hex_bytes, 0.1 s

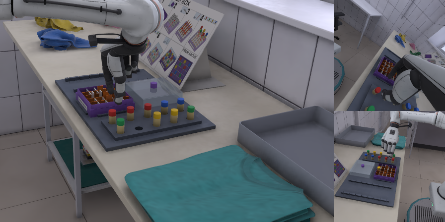R -120 495 1127, -1 100 5, -40 -5 91, 26, tips 21 34 176, 21 100 178, 8 62 105, -14 57 94, -30 55 84. Base. Camera 1460, 2 43 90, 100 -5 0

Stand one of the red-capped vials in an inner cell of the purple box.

81D7BC8607FE814817D02800800800800800800800800800800800800800800800800800800
